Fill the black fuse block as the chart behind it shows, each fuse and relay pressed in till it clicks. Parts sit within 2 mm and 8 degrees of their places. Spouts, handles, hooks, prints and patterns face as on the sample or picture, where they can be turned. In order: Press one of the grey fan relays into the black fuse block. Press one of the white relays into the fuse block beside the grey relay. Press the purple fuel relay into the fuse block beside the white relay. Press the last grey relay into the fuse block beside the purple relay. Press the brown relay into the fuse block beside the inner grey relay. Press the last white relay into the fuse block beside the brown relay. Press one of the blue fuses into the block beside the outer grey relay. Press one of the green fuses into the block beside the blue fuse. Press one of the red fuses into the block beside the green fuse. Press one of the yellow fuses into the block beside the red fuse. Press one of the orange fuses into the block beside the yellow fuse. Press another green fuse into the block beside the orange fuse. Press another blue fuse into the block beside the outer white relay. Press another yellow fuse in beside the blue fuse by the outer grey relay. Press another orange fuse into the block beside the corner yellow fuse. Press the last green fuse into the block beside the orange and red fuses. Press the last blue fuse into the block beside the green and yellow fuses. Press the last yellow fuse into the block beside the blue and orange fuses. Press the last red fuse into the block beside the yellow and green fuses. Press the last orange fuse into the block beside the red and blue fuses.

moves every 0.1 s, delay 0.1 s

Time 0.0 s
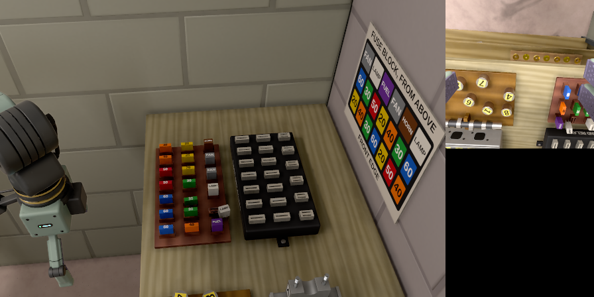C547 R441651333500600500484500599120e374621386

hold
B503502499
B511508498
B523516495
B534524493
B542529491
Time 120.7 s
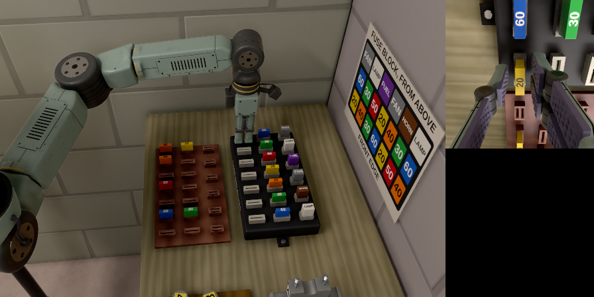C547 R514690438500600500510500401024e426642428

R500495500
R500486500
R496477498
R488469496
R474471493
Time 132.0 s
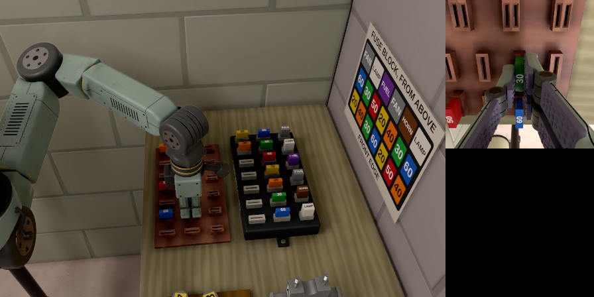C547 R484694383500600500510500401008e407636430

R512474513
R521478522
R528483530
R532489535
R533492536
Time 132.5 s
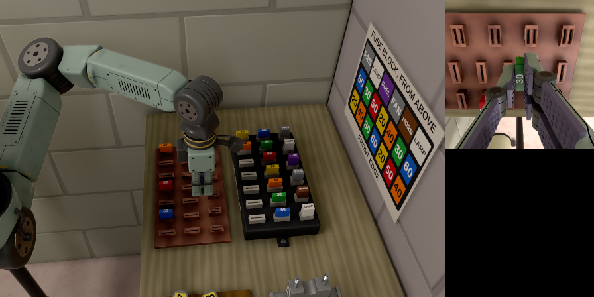C547 R494683393499600499510499401008e413634429

R533496535
R532498535
R530501533
R526502528
R520503522
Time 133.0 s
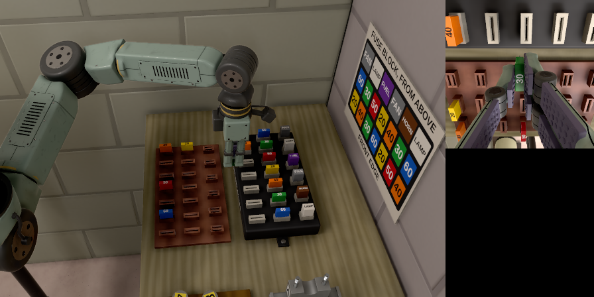C547 R510681411499600499510499401008e424635427

R515502516
R509503509
R505503505
hold
hold
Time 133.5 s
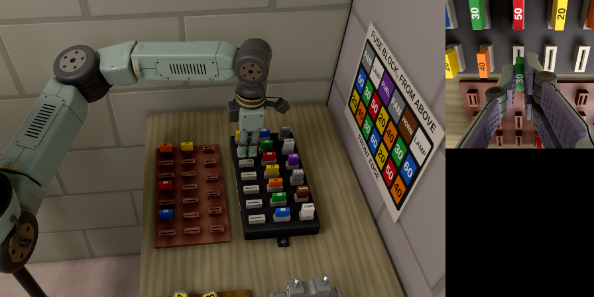C547 R516682418500600500510500401008e428636426

R500500500
hold
R500501500
R500506500
R500512500
R500514500
R500514500
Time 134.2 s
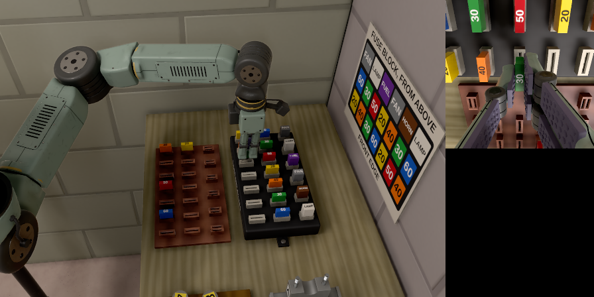C547 R516686418500600500510500401008e427638427

R500512500
R500512500
R501512500
R501512500
R501514500
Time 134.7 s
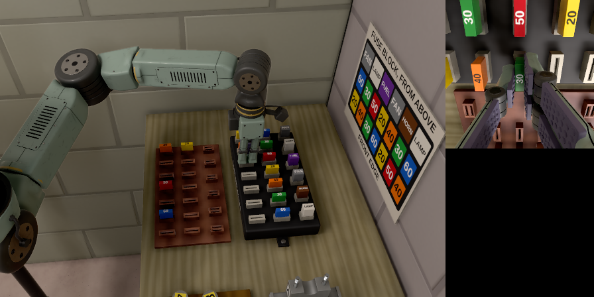C547 R516689418500600500510500401008e427639427

R501515500
hold
hold
R500504500
R499500500
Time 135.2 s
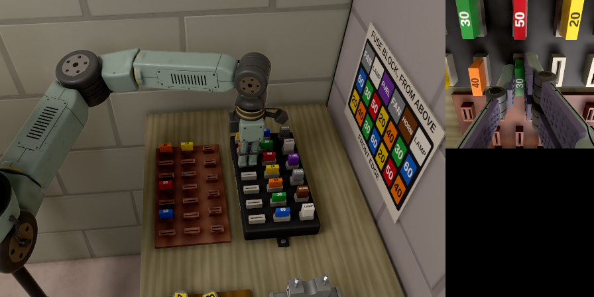C547 R516690418500600500510500401008e427640427

R499499500
hold
hold
R500499499500500501516
hold
R500499500
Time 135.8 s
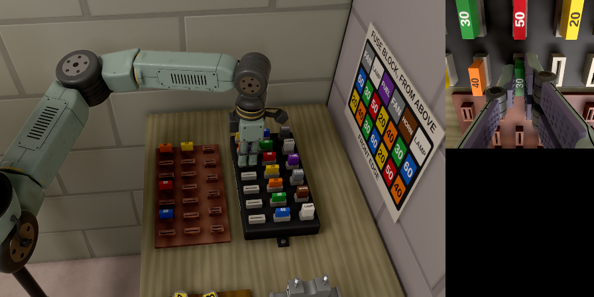C547 R516690417500600500510500401012e427640427

hold
hold
hold
R500495500
R500487500
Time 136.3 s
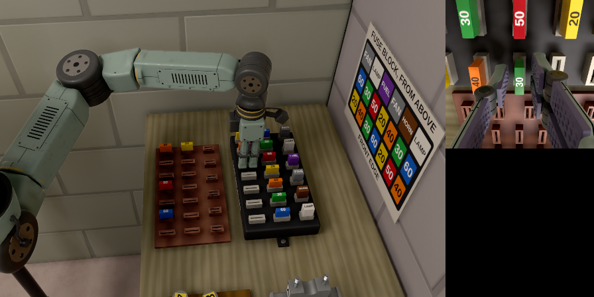C547 R516689418499600500510500401024e428639427

R497478498
R492471494
R482475486
R470486476
R461497470e468499507
